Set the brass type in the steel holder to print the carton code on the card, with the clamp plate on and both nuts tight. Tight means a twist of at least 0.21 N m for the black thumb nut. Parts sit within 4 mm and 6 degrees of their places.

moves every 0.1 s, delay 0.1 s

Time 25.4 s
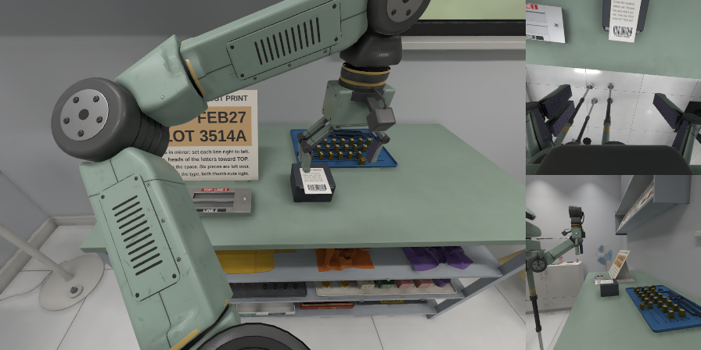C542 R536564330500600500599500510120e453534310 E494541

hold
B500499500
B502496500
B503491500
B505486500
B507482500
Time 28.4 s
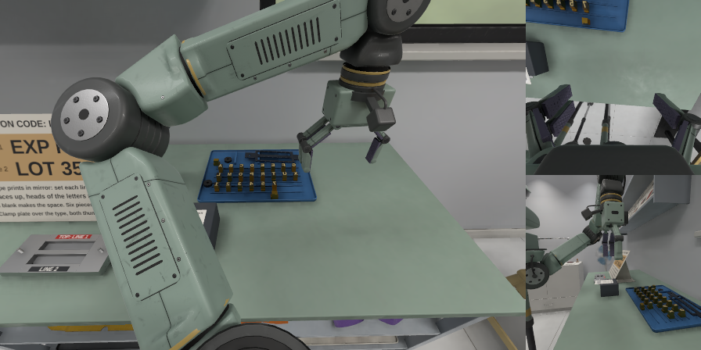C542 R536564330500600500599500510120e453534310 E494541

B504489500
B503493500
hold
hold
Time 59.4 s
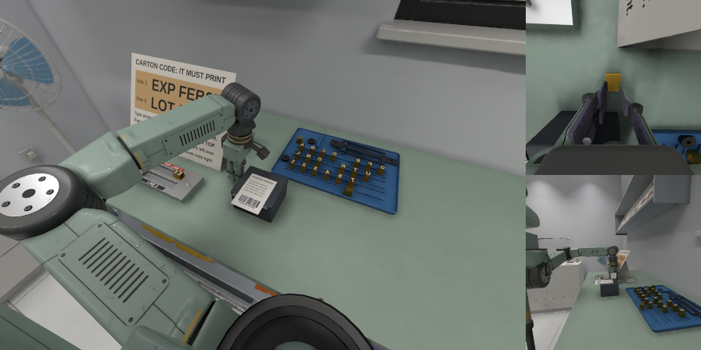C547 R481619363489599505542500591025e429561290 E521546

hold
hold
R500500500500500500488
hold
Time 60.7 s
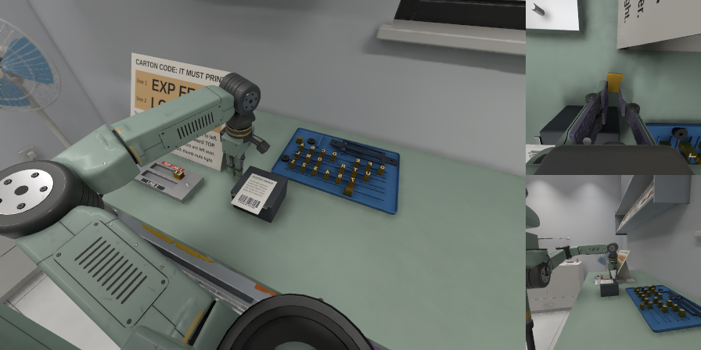C547 R481612363489599505542500591017e429558290 E521546

R496469499499499498500
R492474497498498495504
R487479494496498492500
R484484491495497489500
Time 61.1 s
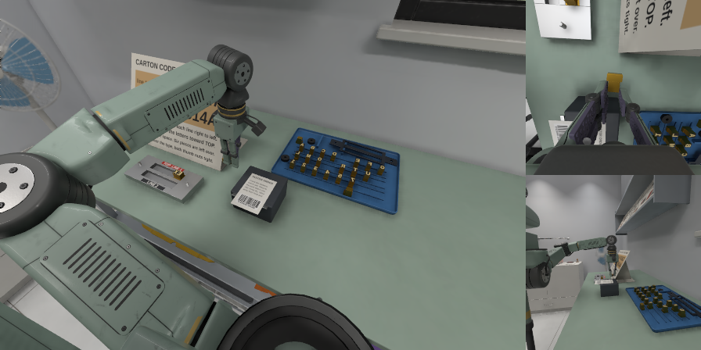C547 R478600362494600503540500591017e430553288 E521546

R482491488494496485500
R481496486493495483500e487511479
R482499485493495483500e489506478
R483500484493495483500e489511479
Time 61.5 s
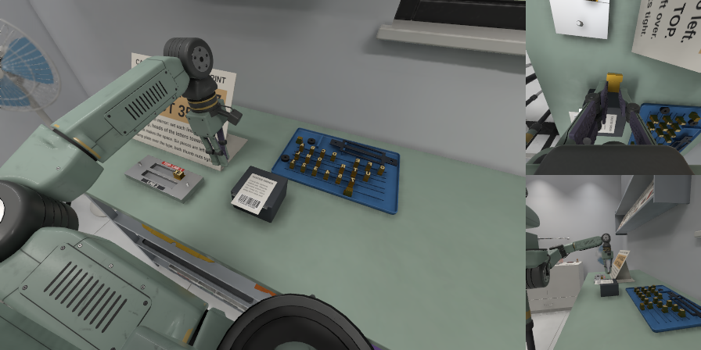C547 R471596357515599495535500594017e425557281 E521546

R485500484494495482500e489518481
R486500484494495482500
R487499483495496482500
R488499482495496482500e492515480
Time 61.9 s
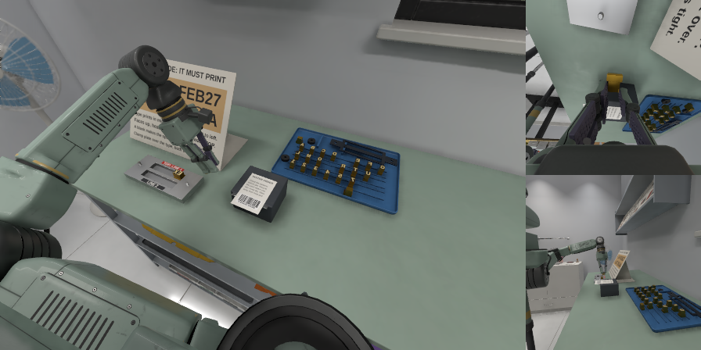C547 R465596350540591489528500596017e421563273 E521546

R489501481495495481500e493509478
R491503482495495482500e493515477
R492507482496495482500e494525479
R493510481496495482500e494530479
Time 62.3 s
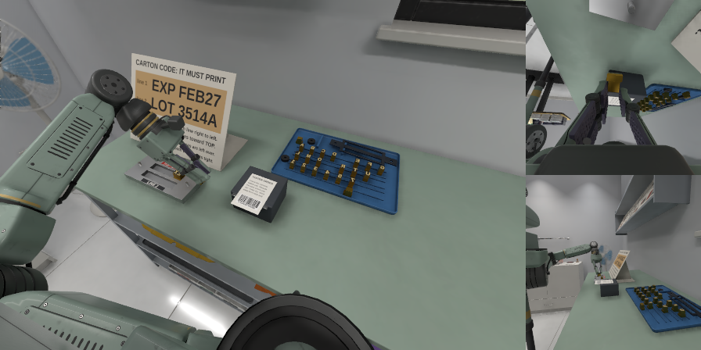C547 R460597342564576487521500598017e417570263 E521546

R494512480496495481500e496535476
R495511480497496481500e498533476
R496516479497496481500
R497514481497496482500
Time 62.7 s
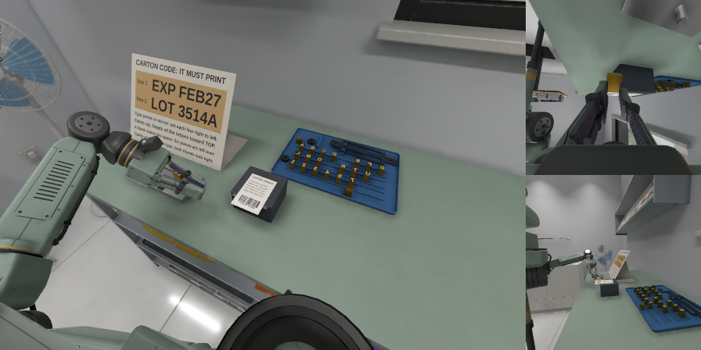C547 R458602334583555489514499599017e416583254 E521546

R499513482498496484500
R501512484499496486500
R502509488499498490500
R502507491499499493500
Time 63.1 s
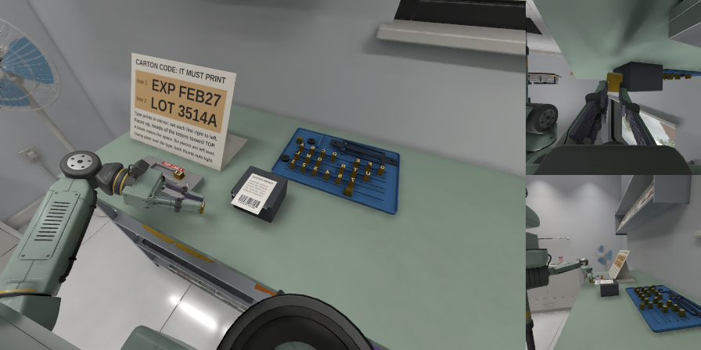C547 R458607327593535493508499600017e417597244 E521546

R502504495
R501502498
R500501499500500500500
R500500500
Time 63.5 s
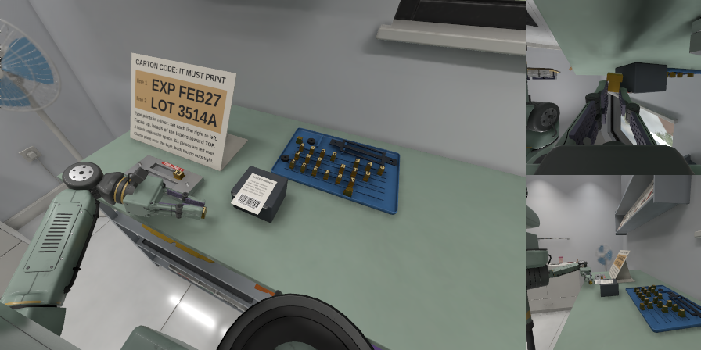C547 R459609325595531493507500600017e418601241 E521546

hold
hold
hold
R500504500
R500509500
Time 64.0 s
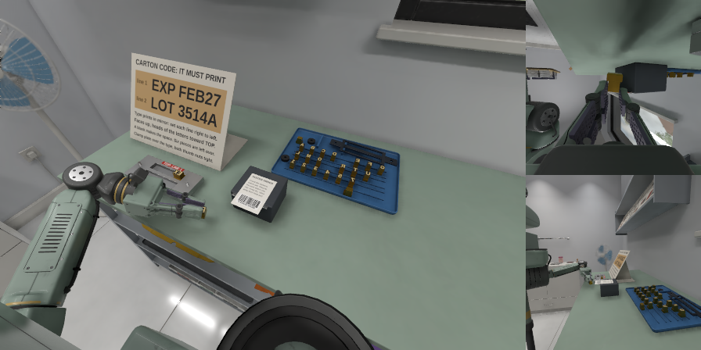C547 R459609325595531493507500600017e418601241 E521546

R500512500
R500512500
R500511500e501503499
R499508500e500500499
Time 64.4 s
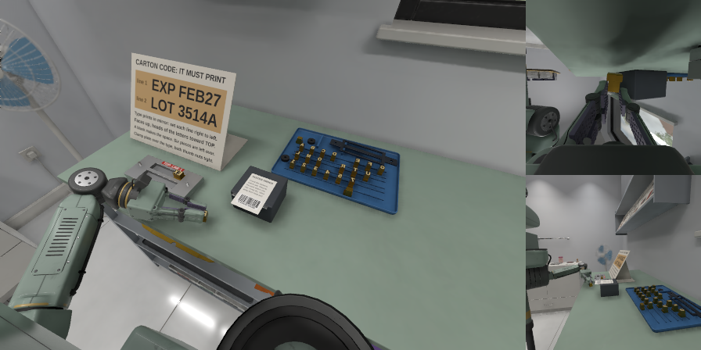C547 R459614325595531493507500600017e419604241 E521546

R499505500
R500503500500500500510
hold
hold
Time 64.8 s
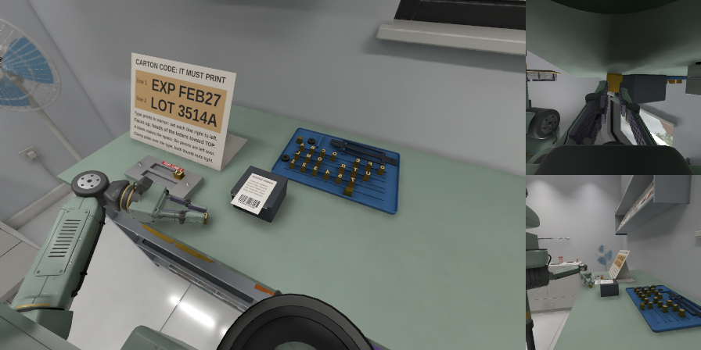C547 R459616325595531493507500600019e419604241 E521546

hold
hold
R500498500
R500494500
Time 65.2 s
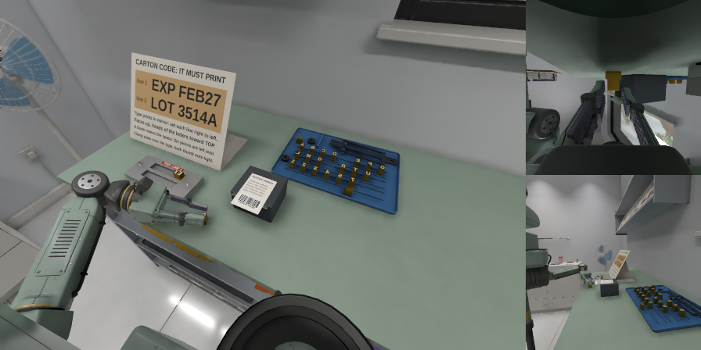C547 R459616325595531493507500600028e419604241 E521546

R500485500
R500477500
R500477500500500502500
R500482500500500505500
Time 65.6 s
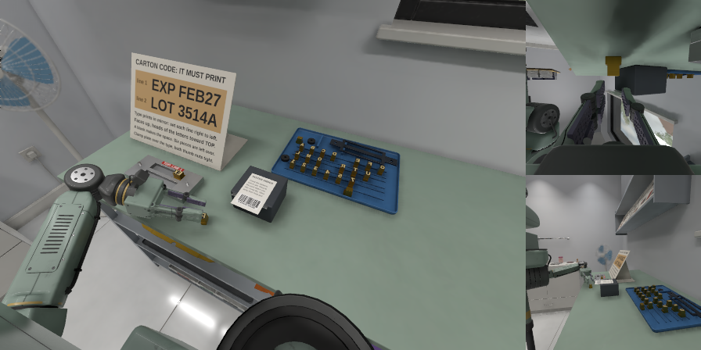C547 R459609325595531493507500600028e418602241 E521546

R501489500501500510500
R501496500501500513500
R501499500501500516500e497483500
R501501500501500518500e498488501
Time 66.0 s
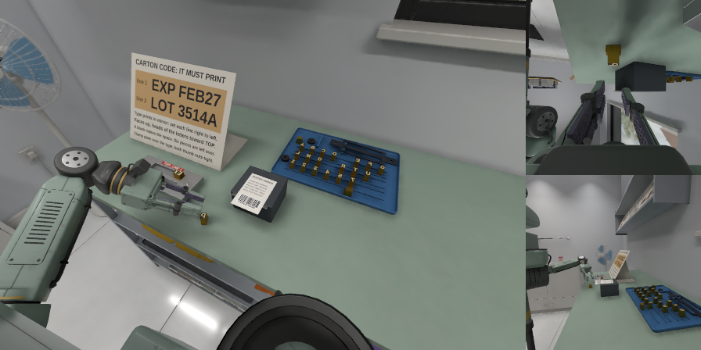C547 R459605325589545494507500600028e417595241 E521546

R501501500502500519500
R501501500501500519500
R500501500501500519500
R501501501501500519500
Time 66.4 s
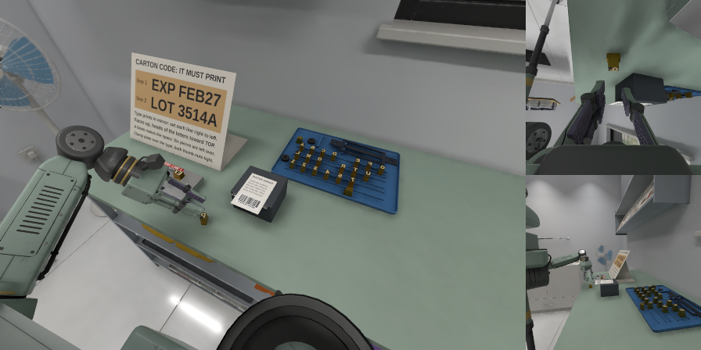C547 R459605325573568494507500600028e416588241 E521546

R501501501502500519500
R501501500502500519500
R500501500502500519500
R500500500501500519500e502469503
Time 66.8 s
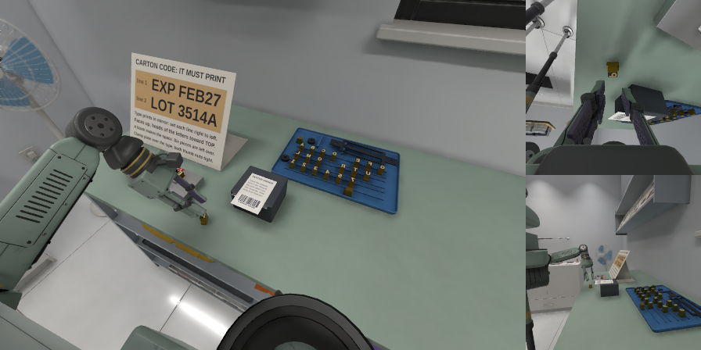C547 R460606325552585496507500600028e415578241 E521546

R500500501501501519500e503464501
R500501501502501519496
R501502500502500518500
R501503500501500518500
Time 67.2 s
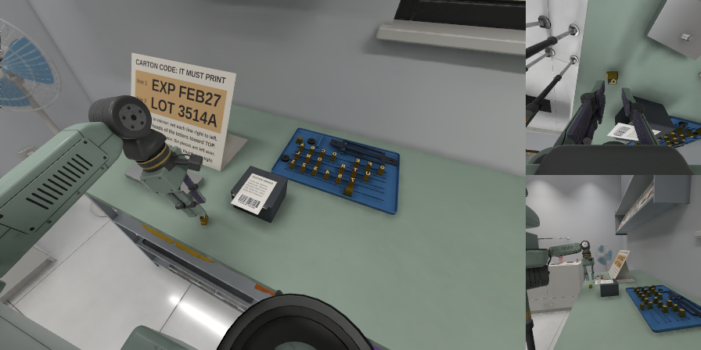C547 R460607325527596498508500600027e417564241 E521546

R500504500501500517500e506474506
R500504500501500514500
R500504500501500510500
R500503500501500506500
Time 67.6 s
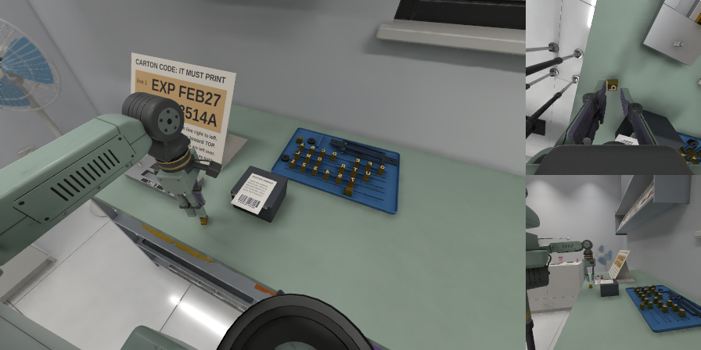C547 R460608326505600499508500600024e419554244 E521546

R500502500500500503500
hold
hold
hold
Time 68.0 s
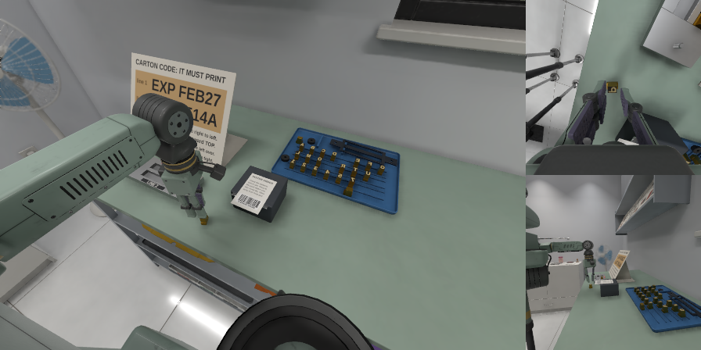C547 R460609326500600500508500600024e419552245 E521546

hold
R500503499501499500500
R500507498501498501500
R500512498500498500500
R500515499
R499514500
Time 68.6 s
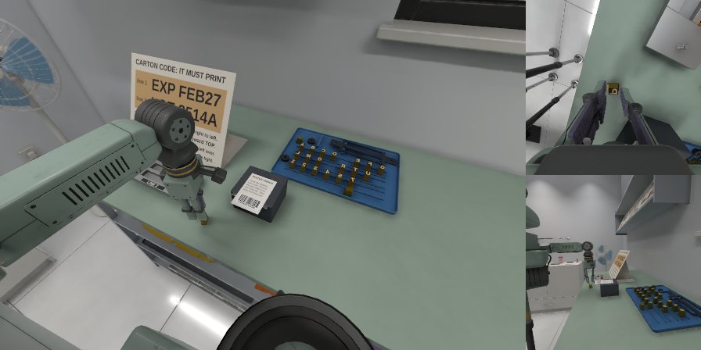C547 R460611325500600500506500600024e419553244 E521546

R500510500
R500506500
R500503500
hold
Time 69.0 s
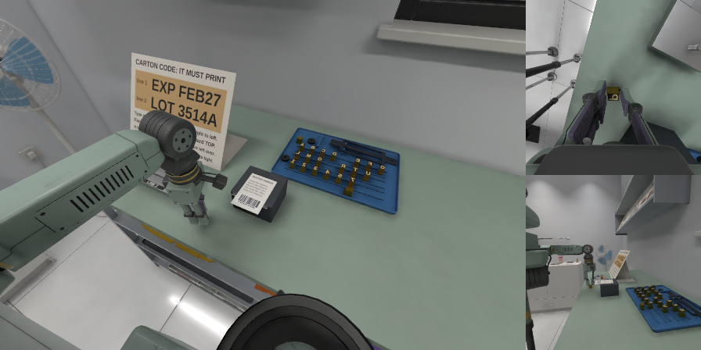C547 R460616325500600500506500600024e418555244 E521546

hold
R500500500500500500490
hold
hold
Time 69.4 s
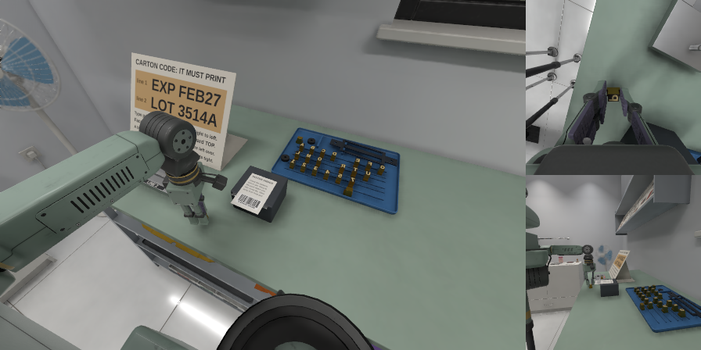C547 R459616325500600500506500600020e418555244 E521546

hold
hold
R500500500500500500494
R500494500
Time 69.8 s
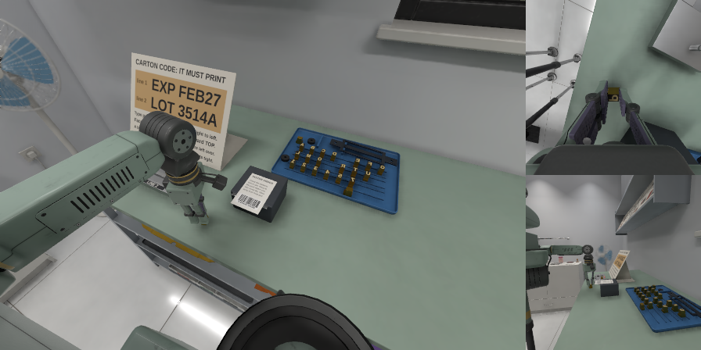C547 R459616325500600500506500600018e418555244 E521546

R500484500
R500477500
R500475500
R497479503
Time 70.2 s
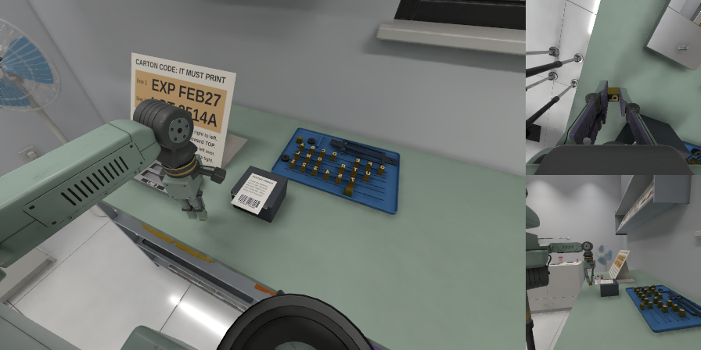C547 R460609325500600500506500600017e419553244 E521546

R493484508500502500500
R487490518500506500500
R479495529500509500500
R471498537500511501500
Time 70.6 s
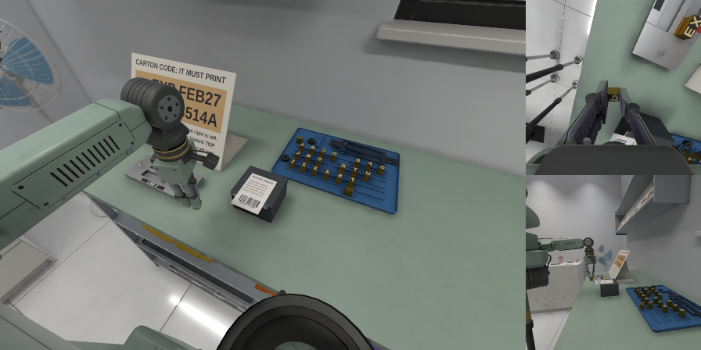C547 R456603330501600500512500599017e420551246 E521546

R467500543500512501500
R465501545501513501500
R464502547501513501500
R466503544501512501500
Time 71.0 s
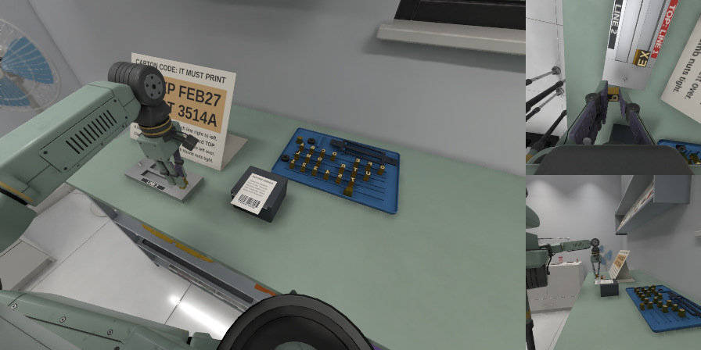C547 R442603348501600500529500596017e420554259 E521546

R471504538501511501500
R476504531501509501500
R483504521501506501500
R490502512501504501500
